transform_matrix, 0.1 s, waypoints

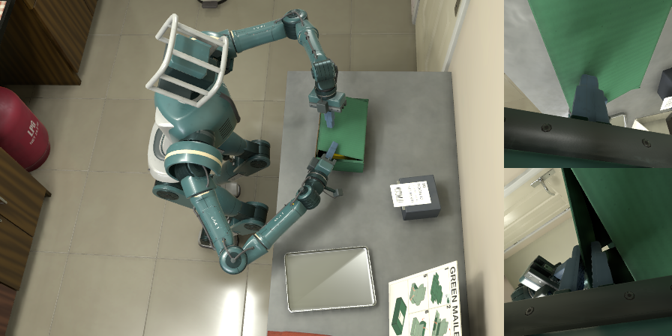R 483 -89 926, 35 93 -13, -32 -1 -95, 11. L 472 -15 953, 12 -34 -93, 91 -34 24, 0. Base. Camera 496 -976 2591, -15 43 -89, 99 9 -12
right matrix: 0.881 -0.323 0.346 0.483 -0.369 -0.012 0.929 -0.089 -0.296 -0.946 -0.130 0.926; gripper: 0.011
left matrix: 0.403 0.908 0.118 0.472 0.874 -0.343 -0.343 -0.015 -0.271 0.242 -0.932 0.953; gripper: 0.000
base: 0.000 0.000 0.000

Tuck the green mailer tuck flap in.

right matrix: 0.880 -0.327 0.345 0.483 -0.367 -0.006 0.930 -0.093 -0.302 -0.945 -0.125 0.926; gripper: 0.038
left matrix: 0.400 0.909 0.118 0.472 0.876 -0.342 -0.341 -0.015 -0.270 0.240 -0.933 0.952
